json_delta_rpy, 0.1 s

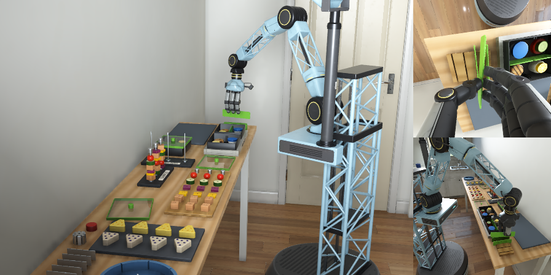R 689 -123 1004, -3 14 -99, -29 95 15, 0, tips 0 -11 175, 30 9 177, 0 8 178, -30 8 177. Base. Camera -1099 2315 1688, 61 -75 -27, -77 -63 0

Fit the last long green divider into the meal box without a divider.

{"arm": {"position": {"x": -14.6, "y": 24.6, "z": -0.3}, "rotation": {"roll": 0.1, "pitch": 0.7, "yaw": -5.9}}}
